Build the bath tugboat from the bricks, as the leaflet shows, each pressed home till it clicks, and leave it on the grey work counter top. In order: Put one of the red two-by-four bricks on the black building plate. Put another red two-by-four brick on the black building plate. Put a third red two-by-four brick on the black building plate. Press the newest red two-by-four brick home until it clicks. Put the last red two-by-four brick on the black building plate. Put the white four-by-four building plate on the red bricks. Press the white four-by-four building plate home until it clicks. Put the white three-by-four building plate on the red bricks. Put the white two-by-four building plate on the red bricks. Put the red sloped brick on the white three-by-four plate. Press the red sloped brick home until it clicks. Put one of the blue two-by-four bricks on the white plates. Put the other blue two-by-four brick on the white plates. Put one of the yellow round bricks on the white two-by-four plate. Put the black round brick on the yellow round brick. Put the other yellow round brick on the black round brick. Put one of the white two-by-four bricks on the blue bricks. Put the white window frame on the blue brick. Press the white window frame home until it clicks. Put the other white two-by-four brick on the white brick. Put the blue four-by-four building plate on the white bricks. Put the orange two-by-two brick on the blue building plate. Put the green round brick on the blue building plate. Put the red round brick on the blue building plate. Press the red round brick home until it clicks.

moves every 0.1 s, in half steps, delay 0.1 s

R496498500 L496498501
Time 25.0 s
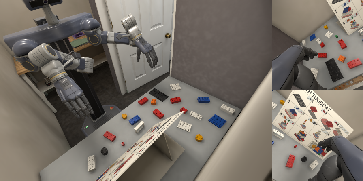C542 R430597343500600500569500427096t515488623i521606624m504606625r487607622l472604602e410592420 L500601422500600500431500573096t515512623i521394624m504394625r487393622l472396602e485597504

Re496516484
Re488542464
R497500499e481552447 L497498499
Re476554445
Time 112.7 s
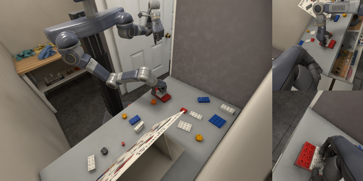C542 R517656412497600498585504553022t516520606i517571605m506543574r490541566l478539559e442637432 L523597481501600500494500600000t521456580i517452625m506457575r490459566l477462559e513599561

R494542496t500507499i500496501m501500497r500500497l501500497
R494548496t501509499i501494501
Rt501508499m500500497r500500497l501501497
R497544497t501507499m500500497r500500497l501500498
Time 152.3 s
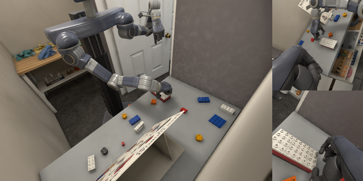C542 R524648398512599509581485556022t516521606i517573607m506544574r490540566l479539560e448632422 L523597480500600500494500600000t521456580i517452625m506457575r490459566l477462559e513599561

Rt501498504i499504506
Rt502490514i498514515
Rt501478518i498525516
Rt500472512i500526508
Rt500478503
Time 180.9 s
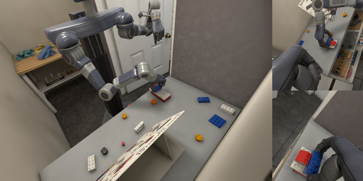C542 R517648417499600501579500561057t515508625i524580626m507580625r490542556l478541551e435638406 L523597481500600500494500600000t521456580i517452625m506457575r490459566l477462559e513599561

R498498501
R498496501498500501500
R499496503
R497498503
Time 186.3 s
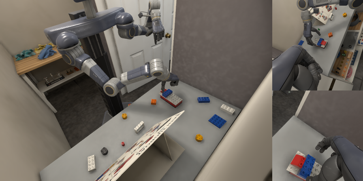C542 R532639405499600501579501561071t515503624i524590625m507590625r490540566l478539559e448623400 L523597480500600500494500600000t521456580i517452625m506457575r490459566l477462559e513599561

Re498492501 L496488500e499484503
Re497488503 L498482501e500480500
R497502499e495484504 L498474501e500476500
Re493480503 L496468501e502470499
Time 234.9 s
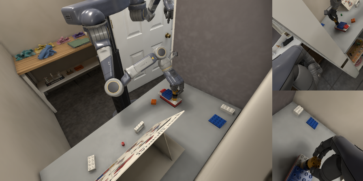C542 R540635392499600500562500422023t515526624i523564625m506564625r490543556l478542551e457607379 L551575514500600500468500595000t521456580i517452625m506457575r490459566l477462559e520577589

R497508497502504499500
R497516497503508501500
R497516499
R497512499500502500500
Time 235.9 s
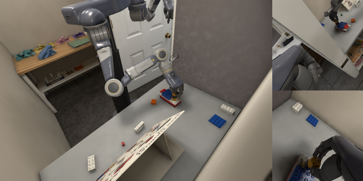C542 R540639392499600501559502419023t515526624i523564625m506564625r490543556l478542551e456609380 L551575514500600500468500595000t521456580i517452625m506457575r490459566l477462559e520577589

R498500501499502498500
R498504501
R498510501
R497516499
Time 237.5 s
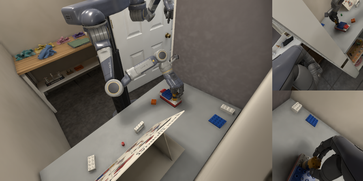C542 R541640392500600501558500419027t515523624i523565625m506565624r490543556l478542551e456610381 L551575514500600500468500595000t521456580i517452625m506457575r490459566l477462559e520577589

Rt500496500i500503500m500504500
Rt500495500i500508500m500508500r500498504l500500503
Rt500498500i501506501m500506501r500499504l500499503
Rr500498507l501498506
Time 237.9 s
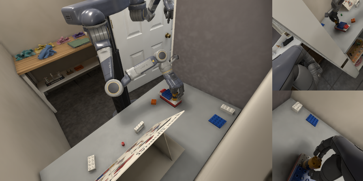C542 R540640392500600501558501419038t514519624i523571625m506571624r490542558l478541553e456610381 L551575514500600500468500595000t521456580i517452625m506457575r490459566l477462559e520577589

Rt501501500
R497496499m501501500r500500503l500500503
R497484499r500500502l500500502e507488491
R498474501r500500502
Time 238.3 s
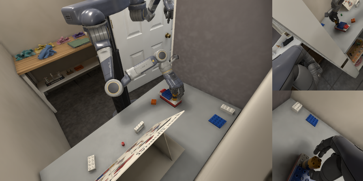C542 R540639392500600501558500419039t515519624i524573626m506574625r490541564l478540558e456609381 L551575514500600500468500595000t521456580i517452625m506457575r490459566l477462559e520577589

R496480501
Rr500500501l500500501
hold
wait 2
R479492485500502500500
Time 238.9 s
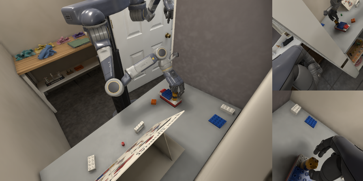C542 R540636392500600501558500419039t515519624i524573626m507574625r490541566l478540559e457608380 L551575514500600500468500595000t521456580i517452625m506457575r490459566l477462559e520577589

R458486469500506500500
R435488455500508500500
R419494442500508500500t500496500i500505500m500504500e417508496
R412498436500508500500t500488500i500513500m500512500e406504501
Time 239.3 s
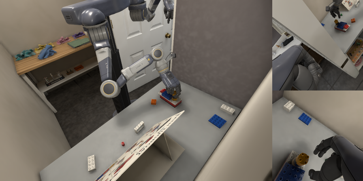C542 R532634386500600501555500417039t515519624i524573626m507574625r490541566l478540559e448610380 L551575514500600500468500595000t521456580i517452625m506457575r490459566l477462559e520577589

R412502436500506500500t500482500i500519500m500518500e401504511
R414504435500506500500e403502521
R412506436499506503500e405498527
R412506436499506503500e409492531
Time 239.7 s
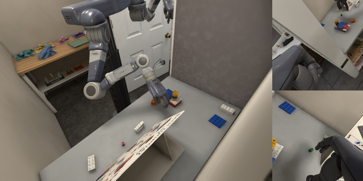C542 R513635372501600501551500414073t515503624i524591626m507591625r490541566l478540559e426611382 L550575514500600500468500595000t521456580i517452625m506457575r490459566l477462559e520577589

R412506436500506500500e413488534
R412508436500506500500e418486537
R412508436500506500500e425482538
R416508439500506500500
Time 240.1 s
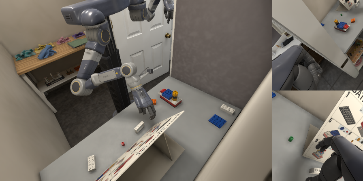C542 R492636356500600500547500412077t515501624i524593626m507593625r490541566l478540559e402607392 L550575514500600500468500595000t521456580i517452625m506457575r490459566l477462559e520577589

R421508441e434456517
R436506452498504501500e425398474
R449506462e433360449
R455506468500502500500e453366458
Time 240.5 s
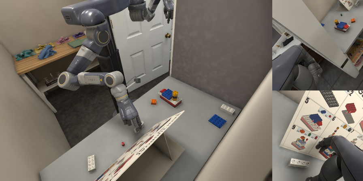C542 R477638345500600500544500410077t515501624i524593626m507593625r490541566l478540559e391596392 L551575514500600500468500595000t521456580i517452625m506457575r490459566l477462559e520577589

R458504469502504499500e470388473
R446506461e481384479
R428510447500504500500e486376486
R416510439500506500500e496388495
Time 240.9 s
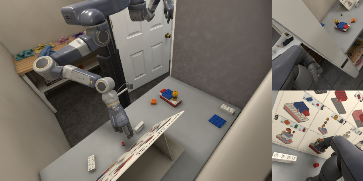C542 R465640336500600501542501409077t515501624i524593626m507593625r490541566l478540559e382561385 L551575514501600500468500595000t521456580i517452625m506457575r490459566l477462559e520577589

R413512437500506500500e503416497
R415514437497506499500e507444497
R418516438497506499500e510460494
R418518438500506500500e516468487
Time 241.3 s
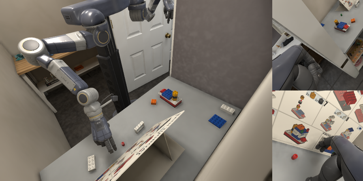C542 R445644322500600500537500407077t515501624i524593626m507593625r490541566l478540559e384546384 L550575514501600500468500595000t521456580i517452625m506457575r490459566l477462559e520577589

R418520438500508500500e522474480
R428524447498508501500e522492479
R440526457498508501500e506520489
R464520473e494530500
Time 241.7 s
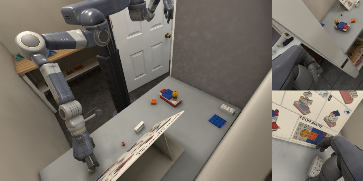C542 R430648310500600500533500405077t515501624i524593626m507593625r490541566l478540559e387543380 L550575514501600500468500595000t521456580i517452625m506457575r490459566l477462559e520577589

R484508491
hold
hold
hold
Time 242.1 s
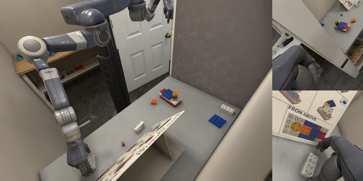C542 R425651307500600500531500405077t515501624i524593626m507593625r490541566l478540559e386547380 L550575514501600500468500595000t521456580i517452625m506457575r490459566l477462559e520577589

hold
hold
R501500504
hold
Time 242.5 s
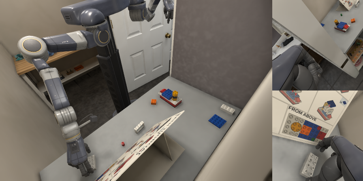C542 R425651307500600500531500405077t515501624i524593626m507593625r490541566l478540559e386547380 L550575514501600500468500595000t521456580i517452625m506457575r490459566l477462559e520577589

R501498502
hold
hold
R496514501500502500500e494522502
R494530502e488544507
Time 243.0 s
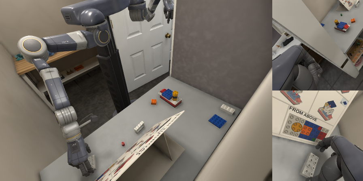C542 R426651307500600500531500405077t515501624i524593626m507593625r490541566l478540559e387547380 L550575514501600500468500595000t521456580i517452625m506457575r490459566l477462559e520577589

R496530501e494536502
R498520501e501520497
Re500508500
R499500503
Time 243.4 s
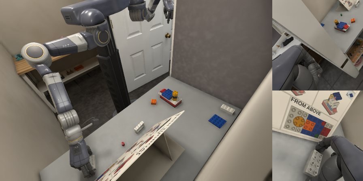C542 R425657307500600500530500405077t515501624i524593626m507593625r490541566l478540559e385554381 L550575514501600500468500595000t521456580i517452625m506457575r490459566l477462559e520577589

Rt500505500i500497500m500496500
Rt500506500m500495500
Ri500496500m500495500
Rt500505500i500497500m500495500
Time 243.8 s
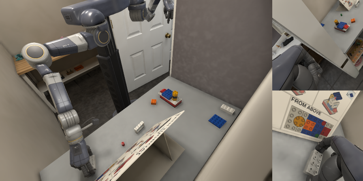C542 R425657307500600500530500405069t515505624i524590626m507589625r490541566l478540559e385554381 L550575514501600500468500595000t521456580i517452625m506457575r490459566l477462559e520577589

Rt500505500i500496500m500495500
Rt500505500i500496500m500495500
Rt499500500i500496500m499500500
Rt500499500i500496500
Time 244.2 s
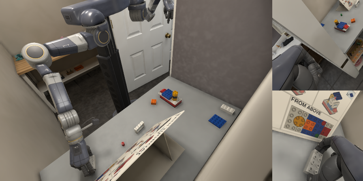C542 R425657307500600500530500405062t515509624i524586626m507585625r490541566l478540559e385554381 L550575514501600500468500595000t521456580i517452625m506457575r490459566l477462559e520577589

Ri500496500
Rt501509500i499498500m500496500
Rt501526497i499491499m500488498r500500498l501500498
Rt503540492i498483498m500482496r500500497
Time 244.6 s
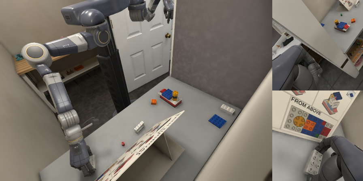C542 R425657307500600500530500405060t515509624i524584626m506584625r490541566l478540559e385554381 L550575514501600500468500595000t521456580i517452625m506457575r490459566l477462559e520577589

Rt503542489i499479497m500480495l501500497
Rt503542488i499477496m500477494r500500497
Rr500500497l501500498
Rl500500498
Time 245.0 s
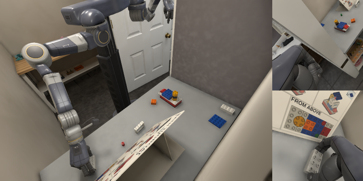C542 R425657307500600500530500405057t515512624i524584625m506584625r490541562l479540556e385554381 L550575514501600500468500595000t521456580i517452625m506457575r490459566l477462559e520577589

Rr500500497l500500498
R500496500
R500476500t504542488r500501497l500501498
R504456505
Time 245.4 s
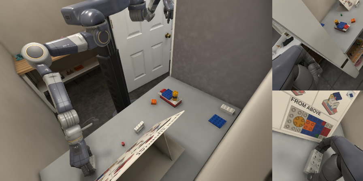C542 R425656307500600500530500405057t515511624i525583625m507584625r490540559l479540554e385554381 L550575514501600500468500595000t521456580i517452625m506457575r490459566l477462559e520577589

R523452525502492499500
R547460544502482499500r499501499l500501498
R566468558500476500500e498472507
R575474565500474500500e497480508
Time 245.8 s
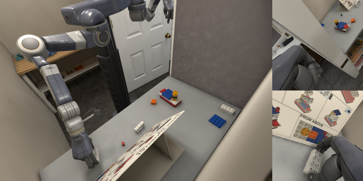C542 R432647313500600500538501408057t515511624i525583625m507584625r490542557l478541552e384546383 L550575514501600500468500595000t521456580i517452625m506457575r490459566l477462559e520577589

R578476568499472498500r500501499e495490509
R578478568499472498500
R578478566502472499500
R576480569502472499500
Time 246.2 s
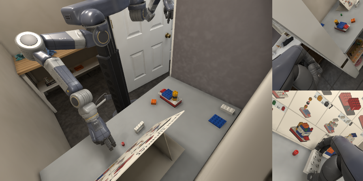C542 R450642328500600500557500418057t515511624i525583625m507584625r490543556l478541551e383544385 L550575514501600500468500595000t521456580i517452625m506457575r490459566l477462559e520577589

R578482568500472500500
R578482568500472500500
R578482568502472499500e526496473
R578484566502472499500e531498469
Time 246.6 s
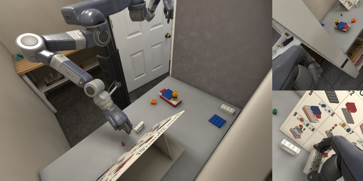C542 R470637344500600500575500434057t515511624i525583625m507584625r490543556l478541551e386545381 L550575514501600500468500595000t521456580i517452625m506457575r490459566l477462559e520576589

R576486567500472500500e532508468
R576486569500472500500e535510465
R578486568502472499500e547514460
R578490568502472499500e552518458
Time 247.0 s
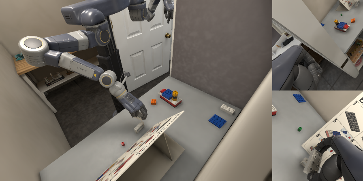C542 R488634359500600501588501452057t515511624i525583625m507584625r490543556l478541551e394547373 L551575514501600500468500595000t521456580i517452625m506457575r490459566l477462559e520577589

R578490568499472498500e560512457
R578490568499472498500t505542488e571510457
R578492568502472499500
R576494569502472499500
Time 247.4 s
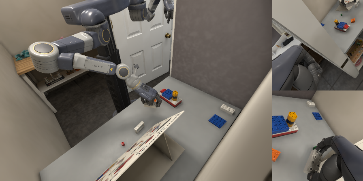C542 R506632374500600501596501472057t516511624i525583625m507583625r490543556l478541551e410550363 L551575514501600500468500595000t521456580i517452625m506457575r490459566l477462559e520577589

R576494569500472500500
R578496568499472498500
R578496568499472498500e602506481
R574496568500472500500
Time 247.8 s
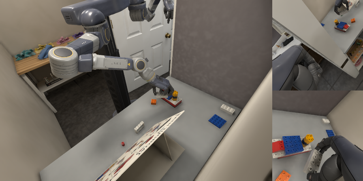C542 R521632387500600501600500491057t516511624i524583625m507583625r490543556l478541551e425553358 L551575514501600500468500595000t521456580i517452625m506457575r490459566l477462559e520577589

R566496558500474500500
R552496546502474499500
R527498526501470497500
R505498507499466498500
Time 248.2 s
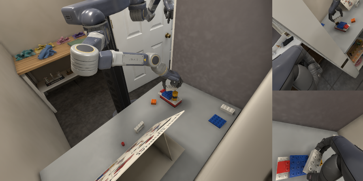C542 R535631398499600501599501513057t516511624i525583625m507583625r490543556l478541551e445552357 L551575514500600500468500595000t521456580i517452625m506457575r490459566l477462559e520577589

R496498500500466500500
R497498497500466500500
R497500499500464500500e495522498
R498500501500464500500
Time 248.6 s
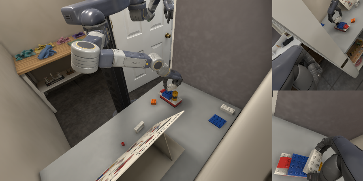C542 R535631398499600500593501538057t516511624i524583625m507583625r490543556l478541551e447549357 L550575514501600500468500595000t521456580i517452625m506457575r490459566l477462559e519577589

R498500501500464500500
R498500501500466500500
R498498501500478500500
hold
